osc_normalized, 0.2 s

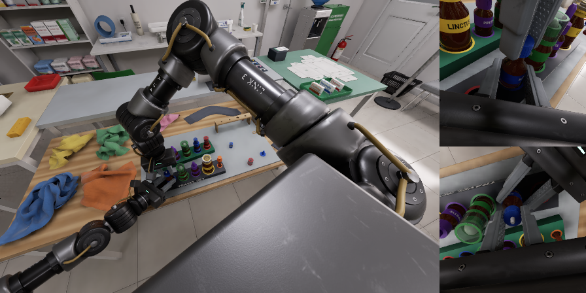R 478 -42 101, 0 0 -100, 29 96 0, 24. L 476 -39 52, 36 -88 -31, -92 -38 0, 32. Base. Head -36 51. Camera 112 -45 636, 51 -37 -78, -59 -81 0

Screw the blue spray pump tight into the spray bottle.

[0.001, 0.001, -0.032, 0.000, 0.000, 0.000, 0.76, 0.000, 0.000, 0.000, 0.000, 0.000, 0.000, 0.62, 0.000, 0.000, 0.000, 0.000, 0.000]
